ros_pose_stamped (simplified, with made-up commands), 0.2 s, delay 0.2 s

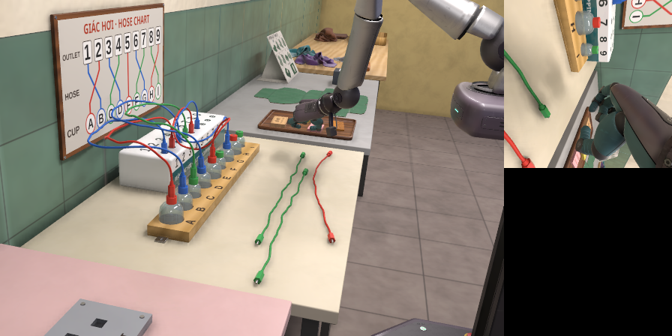R 548 -250 98, 4 -73 -68, 100 4 1, 15, tips 17 26 106, 17 68 108, 6 43 74, -10 40 66, -21 39 60. Base. Camera 368 1385 566, 19 -92 -35, -97 -23 6
pose: {position: {x: 0.5478, y: -0.2498, z: 0.0980}, orientation: {x: 0.635, y: 0.661, z: -0.273, w: 0.291}}
gripper: {position: 0.0149}
thumb: {thumb_x: 0.0173, thumb_y: 0.0259, thumb_z: 0.1062}
index: {index_x: 0.0171, index_y: 0.0681, index_z: 0.1075}
middle: {middle_x: 0.0060, middle_y: 0.0434, middle_z: 0.0741}
ring: {ring_x: -0.0097, ring_y: 0.0402, ring_z: 0.0657}
little: {little_x: -0.0214, little_y: 0.0389, little_z: 0.0599}
base: {forward: 0.0000, left: 0.0000, turn_left: 0.000}

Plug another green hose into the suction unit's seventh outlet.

pose: {position: {x: 0.5470, y: -0.2542, z: 0.0720}, orientation: {x: 0.650, y: 0.646, z: -0.287, w: 0.278}}
gripper: {position: 0.0150}
thumb: {thumb_x: 0.0172, thumb_y: 0.0259, thumb_z: 0.1062}
index: {index_x: 0.0169, index_y: 0.0686, index_z: 0.1073}
middle: {middle_x: 0.0057, middle_y: 0.0436, middle_z: 0.0740}
ring: {ring_x: -0.0097, ring_y: 0.0403, ring_z: 0.0650}
little: {little_x: -0.0207, little_y: 0.0391, little_z: 0.0591}
